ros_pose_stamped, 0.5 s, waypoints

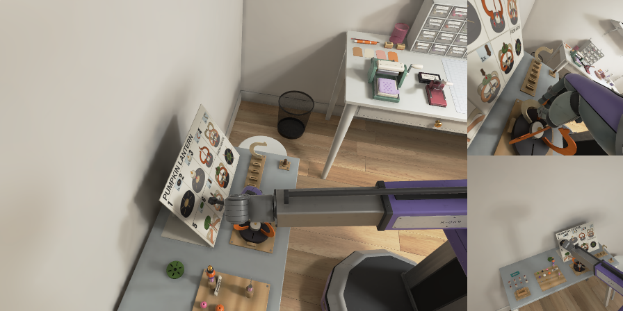R 714 -196 114, -1 -7 -100, -50 -86 6, 0, tips 16 41 121, 23 59 122, 7 53 123, -8 30 65, -17 31 58. Base. Camera 803 346 1070, -5 -62 -78, -100 7 1
pose: {position: {x: 0.7141, y: -0.1960, z: 0.1144}, orientation: {x: 0.965, y: -0.261, z: 0.004, w: 0.033}}
gripper: {position: 0.0000}
thumb: {thumb_x: 0.0158, thumb_y: 0.0410, thumb_z: 0.1214}
index: {index_x: 0.0234, index_y: 0.0588, index_z: 0.1220}
middle: {middle_x: 0.0068, middle_y: 0.0530, middle_z: 0.1231}
ring: {ring_x: -0.0078, ring_y: 0.0296, ring_z: 0.0649}
little: {little_x: -0.0170, little_y: 0.0307, little_z: 0.0575}
base: {forward: 0.0000, left: 0.0000, turn_left: 0.000}

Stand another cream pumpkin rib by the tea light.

pose: {position: {x: 0.7133, y: -0.1958, z: 0.1127}, orientation: {x: 0.965, y: -0.261, z: 0.004, w: 0.033}}
gripper: {position: 0.0016}
thumb: {thumb_x: 0.0158, thumb_y: 0.0400, thumb_z: 0.1214}
index: {index_x: 0.0234, index_y: 0.0599, index_z: 0.1220}
middle: {middle_x: 0.0066, middle_y: 0.0541, middle_z: 0.1231}
ring: {ring_x: -0.0087, ring_y: 0.0296, ring_z: 0.0649}
little: {little_x: -0.0164, little_y: 0.0308, little_z: 0.0584}
